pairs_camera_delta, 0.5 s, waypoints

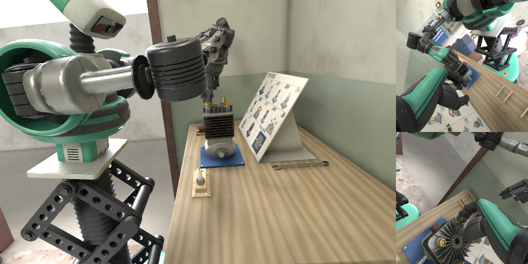R 36 -119 808, 9 95 30, -35 -25 90, 14, tips 15 32 124, 24 60 125, 6 61 125, -10 40 66, -21 39 59. L 83 -256 993, 9 95 30, 34 -31 89, 20, tips 15 -30 124, 24 -65 126, 7 -64 125, -10 -40 66, -21 -39 59. Base. Camera 347, -9 -95 -30

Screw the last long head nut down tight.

R: position x=+1 y=+0 z=+2 rotation rx=-1.1 ry=-12.8 rz=-4.2 grip=-14 thumb thumb_x=+2 thumb_y=+25 thumb_z=-9 index index_x=-2 index_y=-11 index_z=-3 middle middle_x=+0 middle_y=-11 middle_z=-4 ring ring_x=+0 ring_y=+0 ring_z=-3 little little_x=+0 little_y=+0 little_z=-2 | L: position x=+0 y=+0 z=+0 rotation rx=-0.1 ry=+0.0 rz=+0.0 thumb thumb_x=+0 thumb_y=+0 thumb_z=+1 index index_x=+1 index_y=+0 index_z=+0 middle middle_x=+0 middle_y=+0 middle_z=+0 ring ring_x=+0 ring_y=+0 ring_z=+0 little little_x=+0 little_y=+0 little_z=-1 | base forward=+0 left=+0 turn_left=+0.0
